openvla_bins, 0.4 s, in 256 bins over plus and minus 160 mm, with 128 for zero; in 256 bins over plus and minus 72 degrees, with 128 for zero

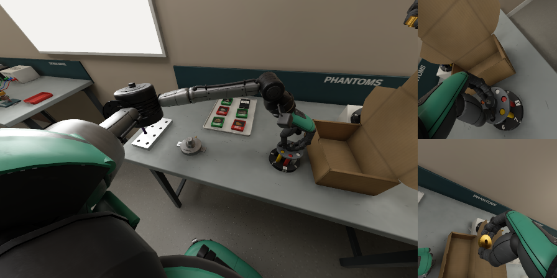R 360 -208 234, 7 69 72, 62 -60 51, 22, tips 15 28 124, 24 65 125, 6 65 125, -10 43 55, -22 42 50. L 267 21 452, 9 70 71, -99 -3 15, 17, tips 15 -30 124, 24 -63 125, 6 -62 125, -10 -43 56, -22 -42 51. Base. Head 33 40. Camera 1293, -7 -69 -72

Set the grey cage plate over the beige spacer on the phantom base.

128 128 128 128 128 128 19 128 128 128 128 128 128 128 128 128 128 128 128 128 128 128 128 129 129 128 127 127 55 127 140 132 129 120 130 128 122 130 128 128 128 128 128 128 128 128 128 128 128
